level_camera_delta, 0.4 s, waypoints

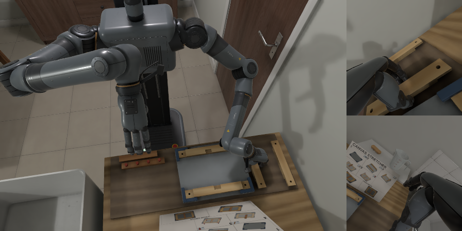R -105 575 293, 0 100 0, 10 0 -99, 96, tips 17 -13 122, 29 106 123, 6 107 125, -18 107 121. L 374 1037 342, 2 100 -7, -99 1 -15, 32, tips 17 -20 124, 25 -68 125, 6 -69 125, -15 -69 121. Base. Camera 1065, -2 85 52, 100 3 0

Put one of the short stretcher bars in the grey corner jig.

L500490500500500500483t504461486i498524492m500512495r500506498 B500500500
